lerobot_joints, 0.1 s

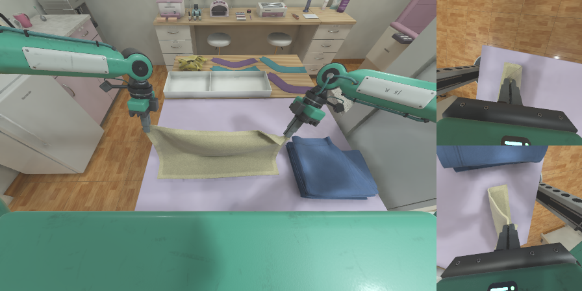R joints 91 62 -98 110 -64 80 -50, 478 -259 1039, -31 36 -88, -95 -12 28, 3. L joints 116 43 -125 110 113 -85 -33, 486 255 1060, -30 14 -94, 95 4 -30, 3. Torso joints 710. Base. Head 0 56. Camera 126 -1 1488, 55 0 -83, 0 -100 0
{"right_j1.pos": 91.2, "right_j2.pos": 61.5, "right_j3.pos": -98.5, "right_j4.pos": 109.6, "right_j5.pos": -63.8, "right_j6.pos": 80.1, "right_j7.pos": -49.8, "right_grip.pos": 3, "left_j1.pos": 115.6, "left_j2.pos": 43.1, "left_j3.pos": -125.1, "left_j4.pos": 110.0, "left_j5.pos": 113.1, "left_j6.pos": -84.8, "left_j7.pos": -32.7, "left_grip.pos": 3, "t1.pos": 710.0, "forward.pos": 0.0, "left.pos": 0.0, "turn_left.pos": 0.0, "pan.pos": 0.0, "tilt.pos": 56.2}

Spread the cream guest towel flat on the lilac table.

{"right_j1.pos": 89.2, "right_j2.pos": 58.7, "right_j3.pos": -99.1, "right_j4.pos": 104.7, "right_j5.pos": -64.2, "right_j6.pos": 79.5, "right_j7.pos": -52.8, "right_grip.pos": 0, "left_j1.pos": 112.2, "left_j2.pos": 40.9, "left_j3.pos": -125.5, "left_j4.pos": 105.2, "left_j5.pos": 111.7, "left_j6.pos": -83.1, "left_j7.pos": -35.0, "left_grip.pos": 0, "t1.pos": 710.2, "forward.pos": 0.1, "left.pos": 0.0, "turn_left.pos": 0.0, "pan.pos": 0.0, "tilt.pos": 56.2}
